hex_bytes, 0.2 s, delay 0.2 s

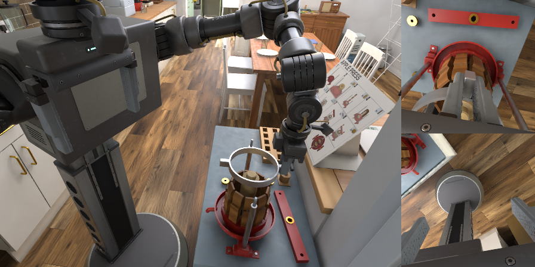R -139 186 278, 0 100 0, -53 0 -85, 110. L 245 472 474, 1 100 1, -14 1 -99, 13. Base. Camera 1502, 1 60 80, 100 -1 0

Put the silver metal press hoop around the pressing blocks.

80080080080080080000080780487D7F97ED800FFF800800800
